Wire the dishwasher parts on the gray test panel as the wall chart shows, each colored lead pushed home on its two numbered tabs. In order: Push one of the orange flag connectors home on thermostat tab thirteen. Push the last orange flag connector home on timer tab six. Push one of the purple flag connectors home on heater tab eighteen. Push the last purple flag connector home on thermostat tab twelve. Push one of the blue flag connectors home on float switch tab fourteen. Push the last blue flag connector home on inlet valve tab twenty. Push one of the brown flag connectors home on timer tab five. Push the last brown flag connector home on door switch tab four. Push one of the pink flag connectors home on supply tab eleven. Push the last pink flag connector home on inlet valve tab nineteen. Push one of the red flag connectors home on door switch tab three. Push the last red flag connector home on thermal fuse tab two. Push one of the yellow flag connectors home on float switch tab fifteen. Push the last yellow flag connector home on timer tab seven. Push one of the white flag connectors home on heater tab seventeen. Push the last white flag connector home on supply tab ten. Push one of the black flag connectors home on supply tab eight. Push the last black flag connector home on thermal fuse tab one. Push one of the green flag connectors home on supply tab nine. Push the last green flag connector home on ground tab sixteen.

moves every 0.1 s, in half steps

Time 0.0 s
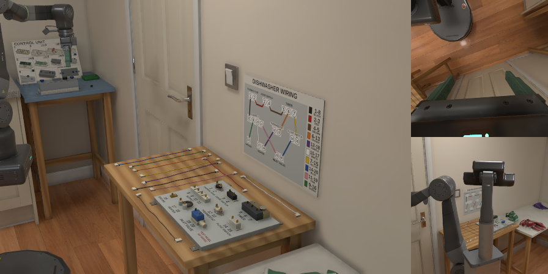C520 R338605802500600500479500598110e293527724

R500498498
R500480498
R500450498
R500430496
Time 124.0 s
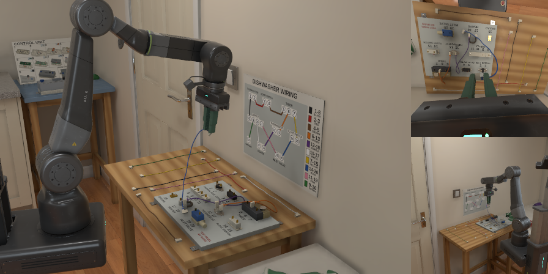C520 R501619603493600505444492583017e420529578

R499430486509558465500
R499430486505558463500
R499434488503556464500
R499440488501554466500
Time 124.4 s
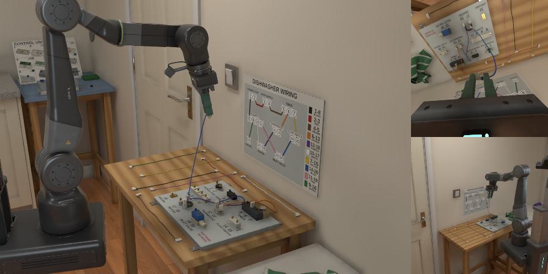C520 R501604600522597507483497599017e402525570

R501450490497546466500
R501462492495536468500
R502482496495522470500
R500496498498510474500
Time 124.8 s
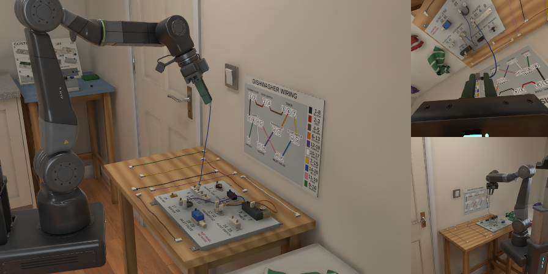C520 R501596599545589495510500599017e392525565

R500502500499502484500
hold
R500500500
hold
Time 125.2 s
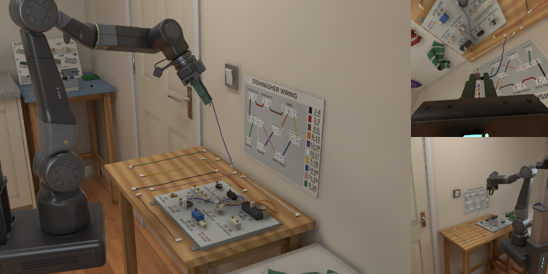C520 R501596599551586494511500599017e391525563

hold
hold
R500500500
hold
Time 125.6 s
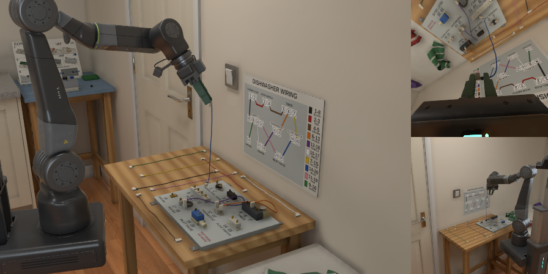C520 R501596599551586494511500599017e391525563

hold
R500500500
hold
hold
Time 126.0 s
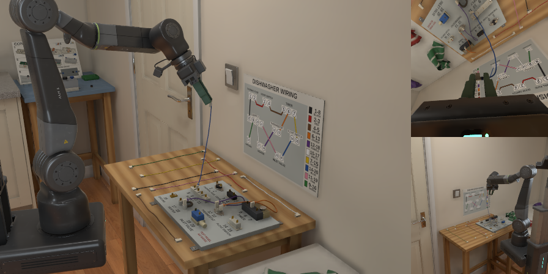C520 R501596599551586494511500599017e391525563

hold
hold
hold
hold
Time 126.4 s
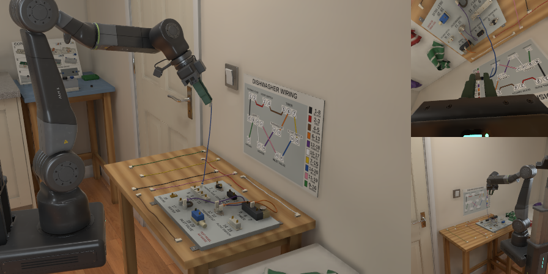C520 R501596599551586494511500599017e391525563

hold
hold
hold
hold
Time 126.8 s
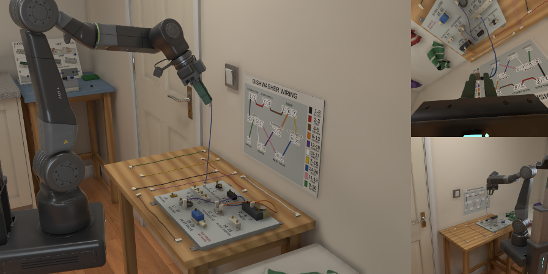C520 R501596599551586494511500599017e391525563

hold
hold
hold
hold
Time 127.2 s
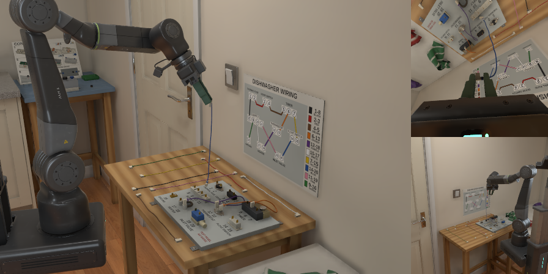C520 R501596599551586494511500599017e391525563

hold
hold
hold
hold
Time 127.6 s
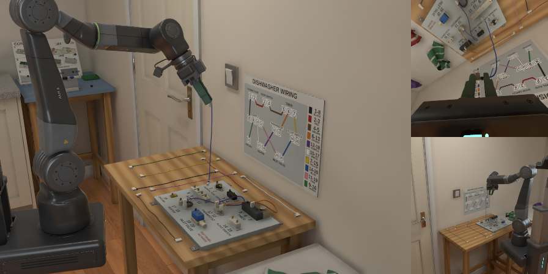C520 R501596599551586494511500599017e391525563

hold
hold
R500524500
R504550500500502500500
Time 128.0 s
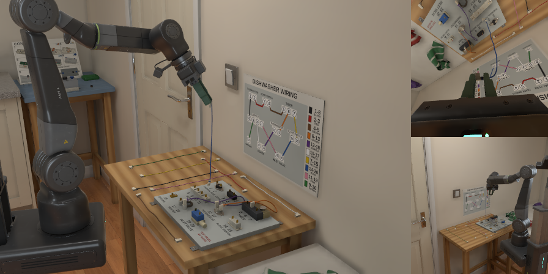C520 R501597599551586494511500599017e391525564

R528566496500504498500
R555570491500508498500
R583570485500516498500
R601568479499522494500
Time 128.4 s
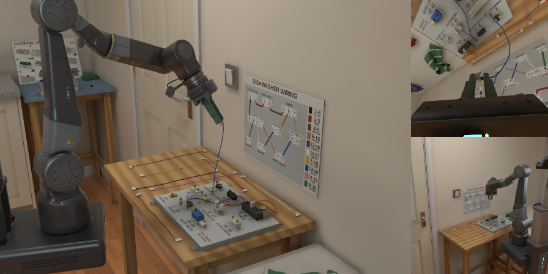C520 R512613597551585490518500598017e404526572

R597572463497532492500
R580576449497542490500
R553574437495550488500
R528572431495554486500
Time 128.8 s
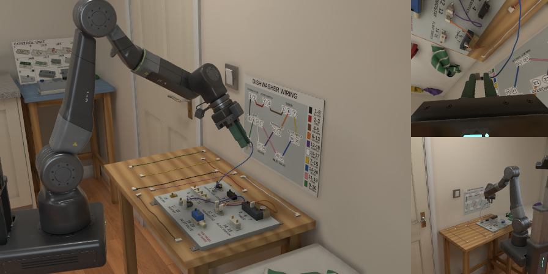C520 R529627589551583476542500591017e427531581

R501574426493556489500
R483578421491556491500
R459582421491552491500
R441582427491544493500
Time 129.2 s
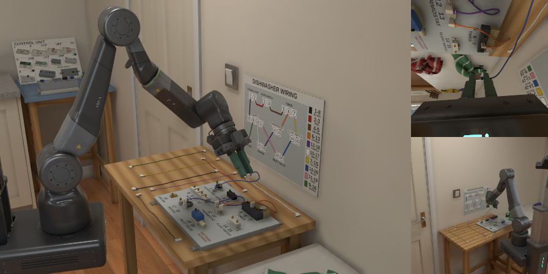C520 R527647571541576449578500563017e441538584

R441576441494534497500
R456570460496524498500
R476558480498512498500
R489544493
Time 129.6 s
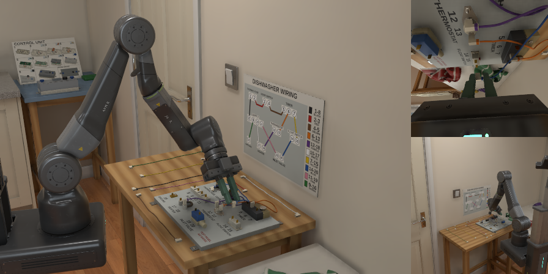C520 R518662561532573440588501548017e450544586

R496522498500502500500
hold
hold
hold
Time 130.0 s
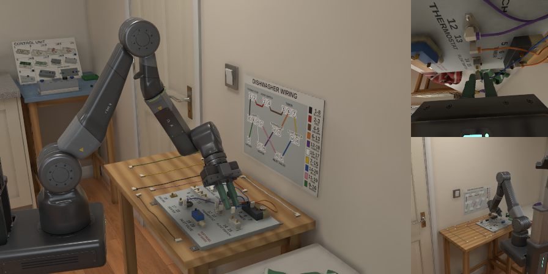C520 R517665561531573439588501547017e453545587

hold
hold
hold
hold
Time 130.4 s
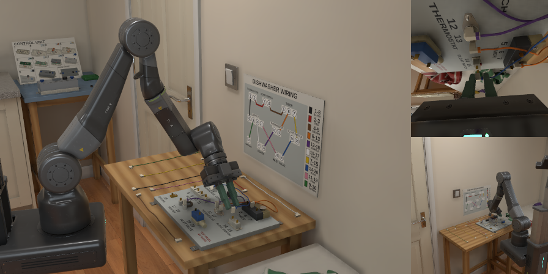C520 R517665561531573439588501547017e453545587

hold
hold
hold
hold
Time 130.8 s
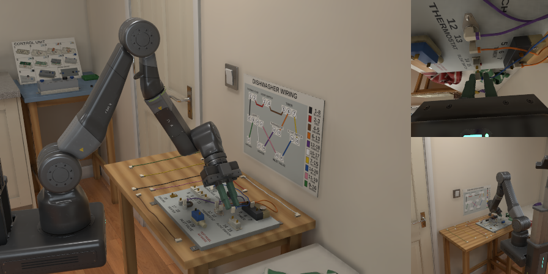C520 R517665561531573439588501547017e453545587

hold
hold
hold
hold
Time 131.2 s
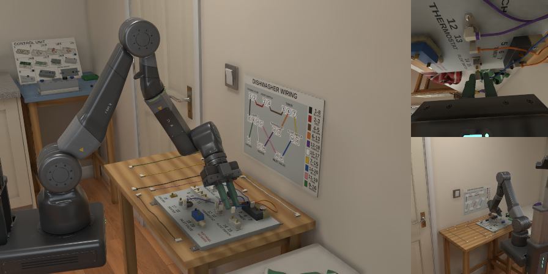C520 R517665561532573439588501547017e453545587

hold
hold
R498506498
R498512498502500500500
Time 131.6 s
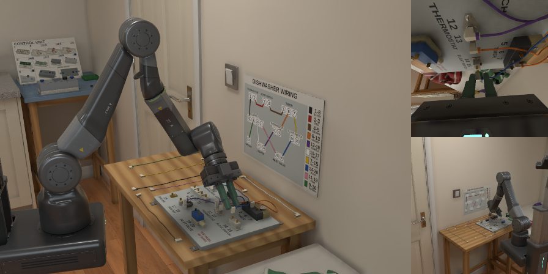C520 R518665561532573440588501547017e453546587

R498514498
R498512498
R498512498
R498510500
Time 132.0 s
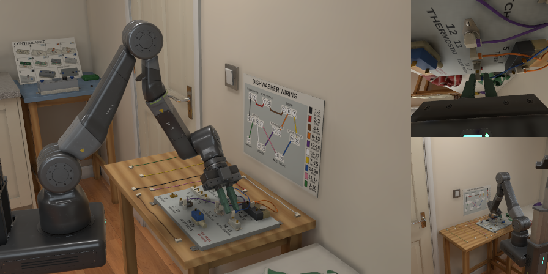C520 R517669561532573440588500547017e455547587

R498508500
hold
hold
R498504500
R498500500502500502510
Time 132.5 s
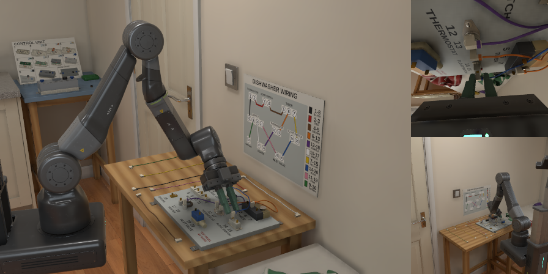C520 R517669561532573439588500547017e455547587

R498500498502500500509
R498500500502500500500
hold
R498498500504500502500
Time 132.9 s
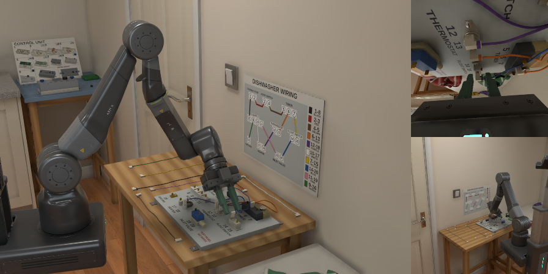C520 R517669561531574440588500547026e455547587

R498494496517500509500
R498490496532500517500
R500486496542500522500
R502486496546500524500
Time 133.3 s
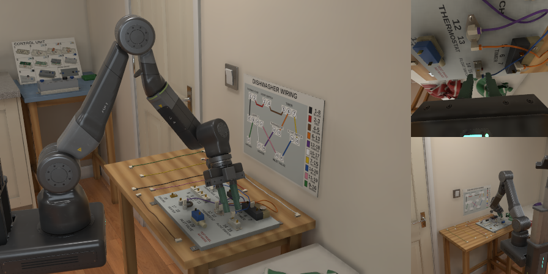C520 R517667560520590460588500547026e450543582

R508492499550500526500
R512498505553500527500
R513502509546500526500
R511502507536498519500
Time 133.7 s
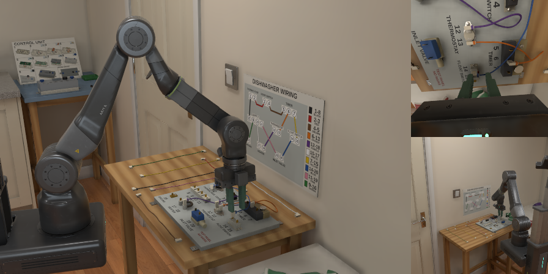C520 R521667561503600494588500547026e452543573

R504504504519498510500
R498510502506500503500
R496512502
R496516500
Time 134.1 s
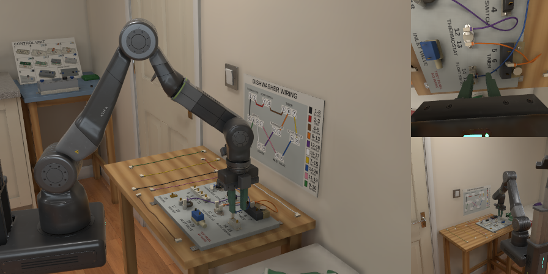C520 R521668562500600500588500547026e455544571

R498520500
R498522500
hold
hold
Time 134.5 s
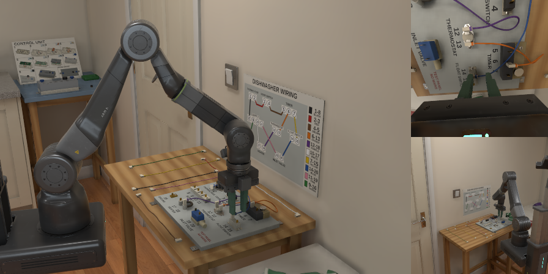C520 R521669562500600500588500547026e456545571

R496492502
R495470508500504498500
R487454535498516496500
R478454566496528496500
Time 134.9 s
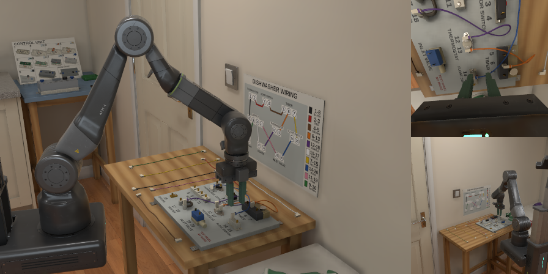C520 R519663567501600499592500540026e451542573

R472462593492536497500
R471472603492540499500
R469478607492542499500
R468482609492544499500
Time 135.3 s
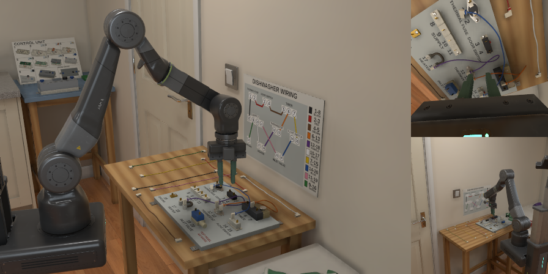C520 R513657589501600492599500510026e443539583

R466482613490546499500
R466482613490548501500
R469482603492544501500
R474486589494536501500
